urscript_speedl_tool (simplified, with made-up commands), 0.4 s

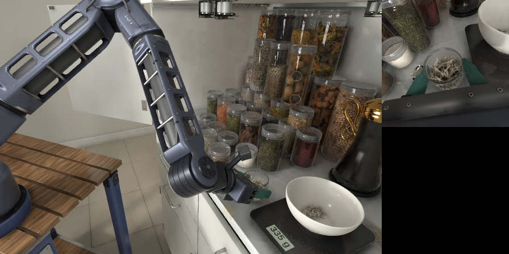R 170 420 472, 75 51 43, 50 -2 -86, 67. Camera 453, 0 46 89, 100 0 0

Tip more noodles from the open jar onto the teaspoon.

speedl(in_tool([0.006, -0.006, -0.009, 0.14, -0.21, -0.62]), a=5)
rq_move(114)
